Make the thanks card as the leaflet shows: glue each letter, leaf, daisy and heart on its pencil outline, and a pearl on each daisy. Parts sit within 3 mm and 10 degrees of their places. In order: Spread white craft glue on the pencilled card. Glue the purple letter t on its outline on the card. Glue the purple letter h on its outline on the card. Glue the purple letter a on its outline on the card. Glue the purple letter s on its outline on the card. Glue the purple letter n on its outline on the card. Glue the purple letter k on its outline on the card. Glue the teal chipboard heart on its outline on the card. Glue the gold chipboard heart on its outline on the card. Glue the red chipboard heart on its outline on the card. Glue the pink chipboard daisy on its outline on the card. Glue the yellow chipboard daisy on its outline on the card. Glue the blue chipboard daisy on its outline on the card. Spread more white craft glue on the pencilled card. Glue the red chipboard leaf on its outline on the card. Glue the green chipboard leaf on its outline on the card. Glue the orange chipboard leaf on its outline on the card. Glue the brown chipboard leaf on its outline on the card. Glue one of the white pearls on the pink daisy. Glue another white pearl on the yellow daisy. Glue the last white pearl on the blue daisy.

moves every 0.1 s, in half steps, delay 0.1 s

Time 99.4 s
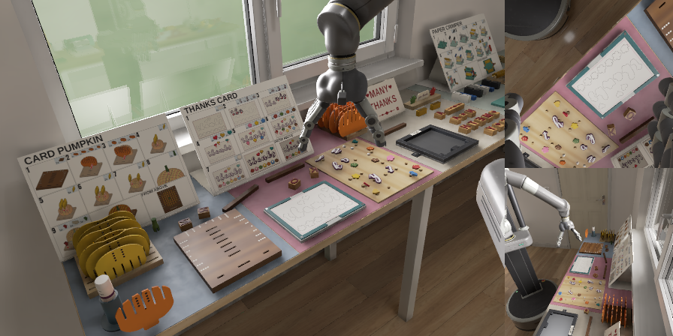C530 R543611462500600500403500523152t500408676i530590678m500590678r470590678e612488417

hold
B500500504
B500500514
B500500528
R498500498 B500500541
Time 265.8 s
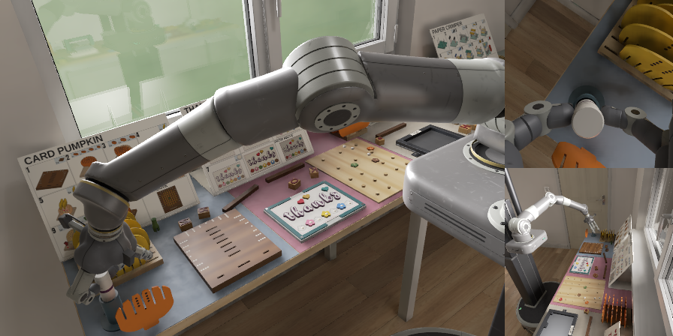C530 R405651395464592516542501591025t500473658i530607671m500522660r470611668e520546373

hold
R502500500
hold
hold
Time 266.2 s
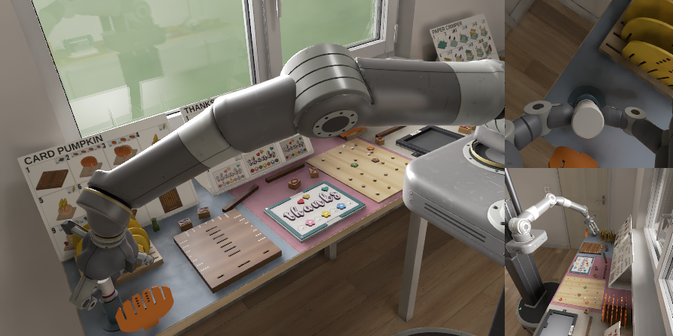C530 R405653395464592516543501591025t500473658i530607671m500522660r470611668e519548373

R500500500t500502499i500503498m500497499
Rt500501500i500501500m500499500
Rt500499500m500501500
Rt500497500m500502500
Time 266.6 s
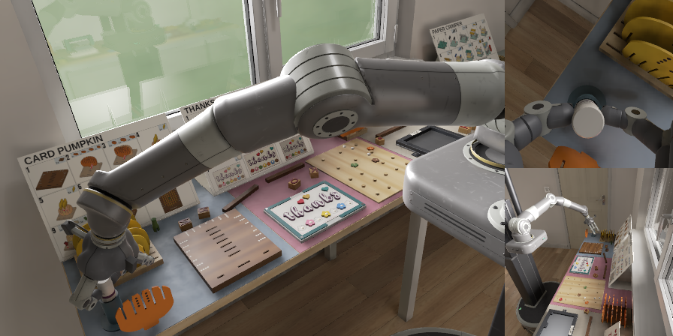C530 R405653395464592516542501591026t500473658i530607671m500522661r470611668e519548373

Rt500496500i500499500m500503500
Rt500494501i500501500m500507500r500502499
Rt500496500i500510493r500507494
Ri500514490r500506495
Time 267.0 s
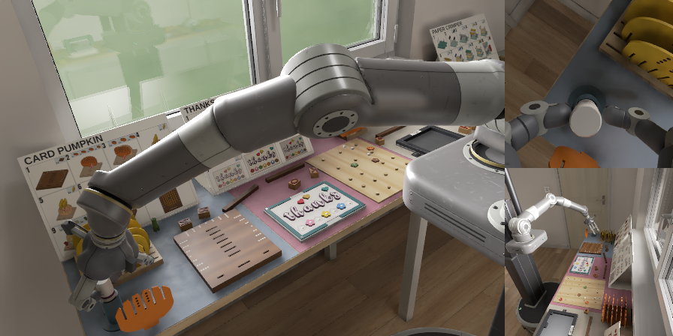C530 R405653395464592516542501591033t500469658i530606671m500525661r470612668e519548373

Rt500501499m500502499
Ri500509492m500500499r500504497
R500494500t500501500i500506495r500513489
R500476500i500505496r500512490
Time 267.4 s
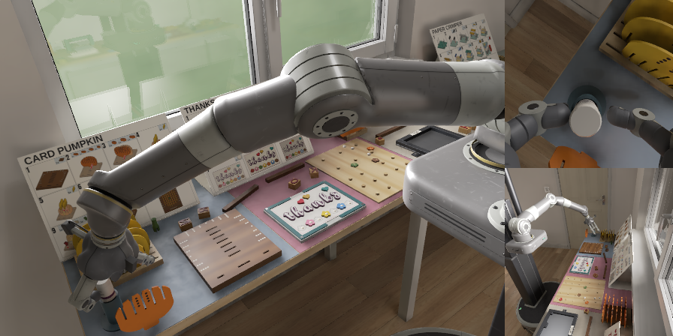C530 R405653395464592516542501591039t500468658i530620661m500530660r470613667e519548373

R504454501
R513432506500496498500r500505496
R529428519500488498500t500505500m500495500r500503497
R555446539499476496500
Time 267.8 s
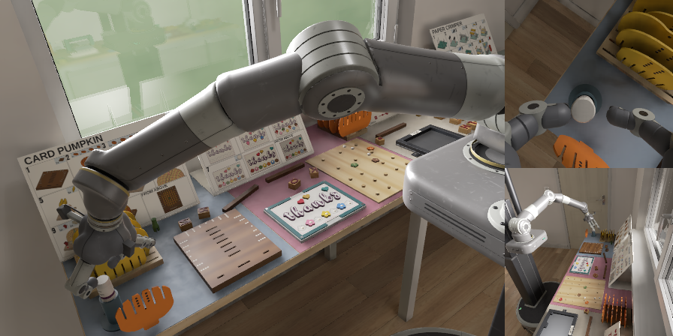C530 R407644395464592516541501591038t500468658i530624657m500529660r470622659e522541373

R582470554499468494500t500505500m500495500
R597484562499462494500t500504500m500497500
R605492565499458492500t500499500
R609496567499456492500t500499500
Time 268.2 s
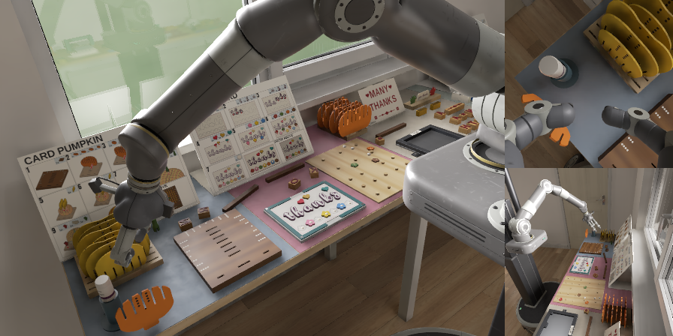C530 R426636407464593506515500599027t500473658i530624657m500524660r470624657e530519384

R610498569499454492500t500499499m500498499
R610500569501454492500t500502499i500497503m500495499r500495504
R610500571501454492500t500501500i500500499m500499500r500501500
R608500571501456492500t500503499i500499501m500497499r500498502
